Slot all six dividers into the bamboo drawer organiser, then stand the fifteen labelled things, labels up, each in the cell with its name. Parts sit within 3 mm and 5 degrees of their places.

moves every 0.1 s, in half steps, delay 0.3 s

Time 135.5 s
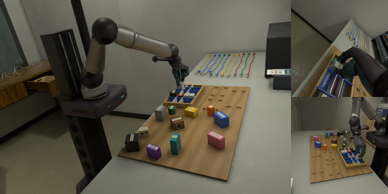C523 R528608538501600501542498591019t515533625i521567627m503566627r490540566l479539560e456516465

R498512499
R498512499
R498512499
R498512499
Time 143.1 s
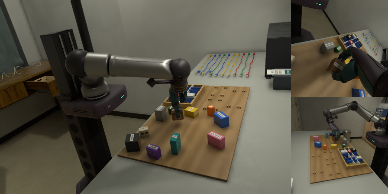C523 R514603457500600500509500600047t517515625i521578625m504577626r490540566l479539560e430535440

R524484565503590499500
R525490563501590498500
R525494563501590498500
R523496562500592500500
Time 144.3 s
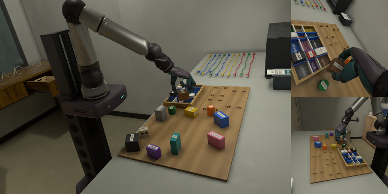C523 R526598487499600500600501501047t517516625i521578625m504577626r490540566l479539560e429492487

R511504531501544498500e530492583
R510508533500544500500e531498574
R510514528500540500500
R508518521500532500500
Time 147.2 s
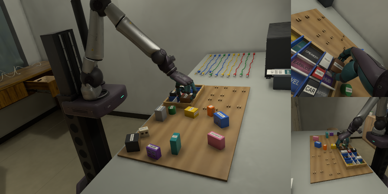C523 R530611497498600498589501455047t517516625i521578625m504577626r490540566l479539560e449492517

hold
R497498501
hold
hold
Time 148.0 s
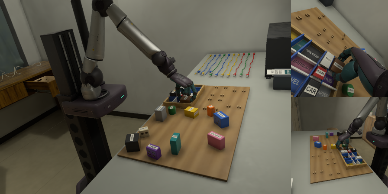C523 R530613497498600498589501455047t517515625i521578625m504577626r490540566l479539560e450493518

R496482498t500495500i500505500m500505500
R495476496t499495500i501506500m501506500
R488466482500502500500t498497500i502503500
R479460463m502502499
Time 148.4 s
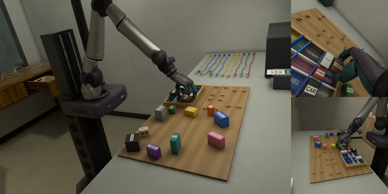C523 R530611497498600498589501455054t517512625i521581626m504580626r490540566l479539560e448492517

R464462437500506500500
R453470412501506498500
R441480390501508498500
R432486375501510498500
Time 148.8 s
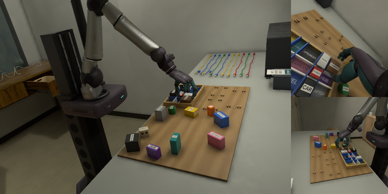C523 R528606493498600498589501454060t516509625i523584626m505584626r490540566l479539560e442490513

R428490369501510498500
R428492369500510500500
R427492366500510500500e461500448
R426492364500510500500e462504447
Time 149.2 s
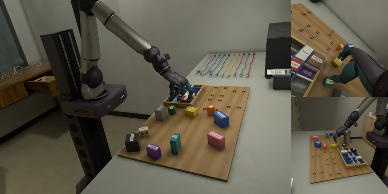C523 R519603475498600499586501449060t516509625i523584626m506584625r490540566l479539560e434488506

R427492362501510498500
R425494361499510497500
R425494361499510497500
R424494363501510498500
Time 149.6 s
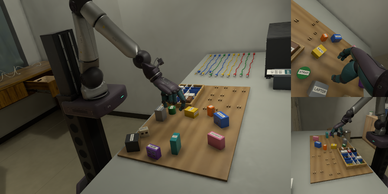C523 R508602453498600499583501444060t516509625i523584626m506584625r490540566l479539560e428489497

R427494371500510500500
R434498380500510500500
R443504399500508500500
R455510417501508498500
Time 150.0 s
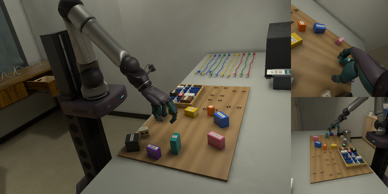C523 R496601430500600500580500440060t516509625i523584626m506584625r490540566l479539560e419492484

R465514439
R476516459498504499500
R484516476
R492514488
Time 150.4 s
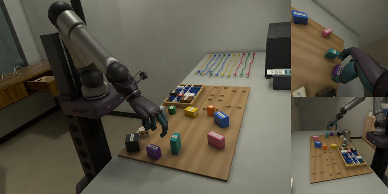C523 R487602413500600500577500436060t516509625i523584626m506584625r490540566l479539560e414496475

hold
hold
R497500501
hold
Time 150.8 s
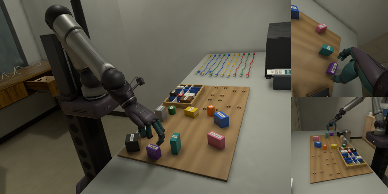C523 R485605408500600500576500435060t516509625i523584626m506584625r490540566l479539560e413498473

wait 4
R499498502
hold
hold
R501512503
R501524503
R501532503
R501530503
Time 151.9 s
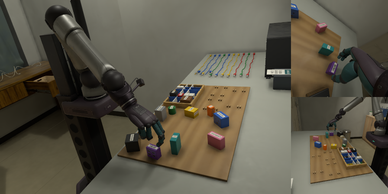C523 R485605408500600499576500435060t516509625i523584626m506584625r490540566l479539560e414498472

R499528502
R499524502
R499518502
R499512502
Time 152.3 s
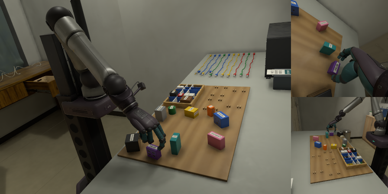C523 R485610408500600500576500435060t516509625i523584626m506584625r490540566l479539560e415500469

hold
hold
hold
Rt500505500i498493500m498495500
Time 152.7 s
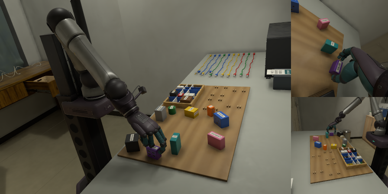C523 R485613408500600500576500435060t516509625i523584626m506584625r490540566l479539560e416501468

Rt501512500i498494500
Ri499494500m499495501
Ri499494500m500495500
Rt500504499m500495500
Ri499494499m500494499
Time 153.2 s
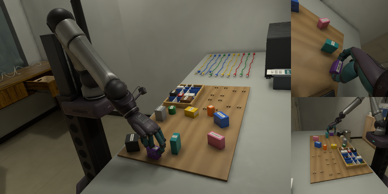C523 R485614408500600499576500435048t516517625i521578626m504580625r490540566l479539560e416501468

Rm500494499
Rt500507499m500494499
Rt500510499i500497500m499494499
Rt500513499m499494499
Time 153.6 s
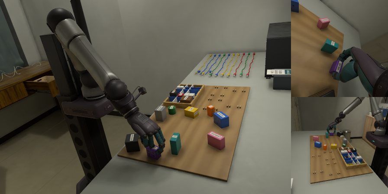C523 R485613408500600499576500435044t516517625i521575625m504575625r490540566l479539560e416501468

hold
hold
hold
R499488502
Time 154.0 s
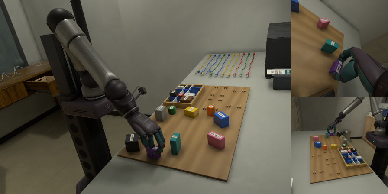C523 R485613408500600499576500435043t517518625i521576626m503575626r490540566l479539560e416501468

R500476504500502500500
R504460515500508500500
R512450533500514500500
R521450557500522500500
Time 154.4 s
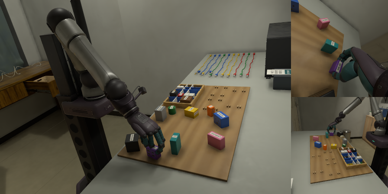C523 R485612408500600499576500435043t517518625i521576626m503575626r490540566l479539560e416500469

R529456575500528500500e560456604
R532462583500532500500e564462610
R531470585500534500500e558470608
R530474583500534500500e549478599
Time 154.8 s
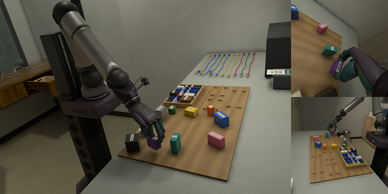C523 R488605416500600500569500427043t517518625i520576626m503575626r490540566l479539560e423493482

R529478580501534498500e533484586
R534476589501536498500e517488577
R538474599501540498500e506490568
R544472615500546500500e499492558
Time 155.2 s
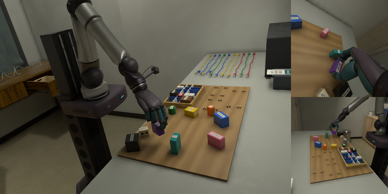C523 R493600430499600500553500415043t517518625i520576626m503575626r490540566l479539560e431489499

R549468628498552499500
R554468638498558499500
R557472646498560499500
R559482652500562500500
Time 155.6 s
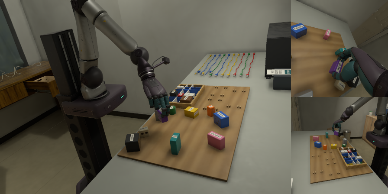C523 R500596448500600500531500405043t517518625i520576626m503575626r490540566l479539560e431488509

R557496655502562501500
R557506655502562501500
R553514645502558501500
R548522632502552501500
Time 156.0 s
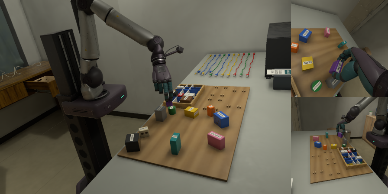C523 R510592472500600499496499400043t517518625i520576626m503575626r490540566l479539560e438489514

R538528610504544502500
R529534584502534501500
R518536554502522501500
R510536528
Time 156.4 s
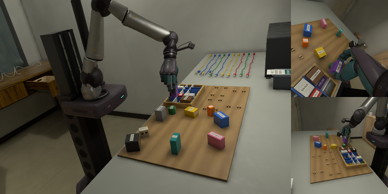C523 R518595495500600498465498406043t517518625i520576626m503575626r490540566l479539560e452494518

R502528512503504499500
R498520504
hold
hold
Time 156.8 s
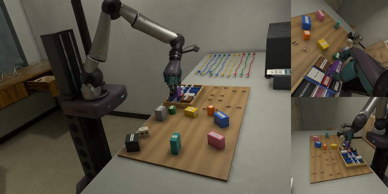C523 R521601502499600499456499410043t517518625i520576626m503575626r490540566l479539560e460498520

hold
hold
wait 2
R497498497
hold
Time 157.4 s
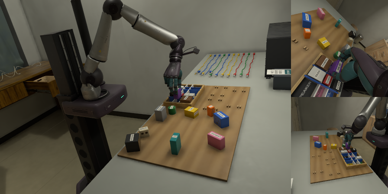C523 R521603502499600500456500410043t517518625i520576626m503575626r490540566l479539560e460498520

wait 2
R496498498
R496500498
R496504500500502500500
R496508500
R496510500
R496512500
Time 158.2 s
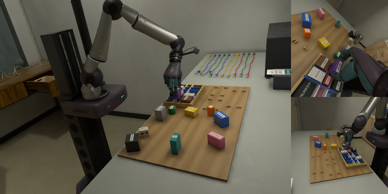C523 R521603502500600500456500410043t517518625i520576626m503575626r490540566l479539560e460498520

R496512498
R498512499
R498512499
R498512499
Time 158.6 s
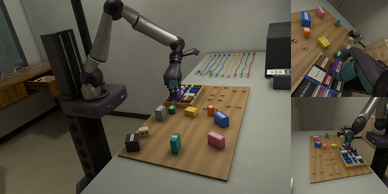C523 R520605502499600500455499410043t517518625i520576626m503575626r490540566l479539560e461499521

R498512499
R498512499
R498512499
R496512498
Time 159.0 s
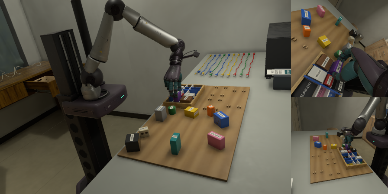C523 R520607502499600500455499410043t517518625i520576626m503575626r490540566l479539560e463500521

R496512498
R496510498
hold
hold
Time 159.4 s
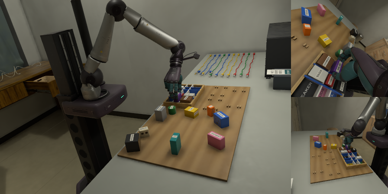C523 R520609502499600500455499410043t517518625i520576626m503575626r490540566l479539560e464501521

R497500501t498505499m501496499
R497498501t499502500i500498500m501498500
R497496501t501500500i500501500m499500500
R498494499t500498500i500503500m499502500
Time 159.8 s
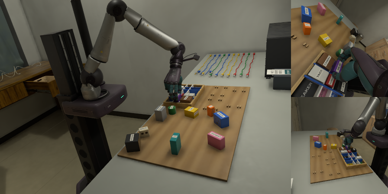C523 R520610502500600500455500410043t517518625i520576626m503575626r490540566l479539560e464501521

R498490499t500497500i500505500m499504500
R498482499t499494500i501506500m501506500
R499474497t499496499i502502499m503504499
R503468482500504500500t499499499
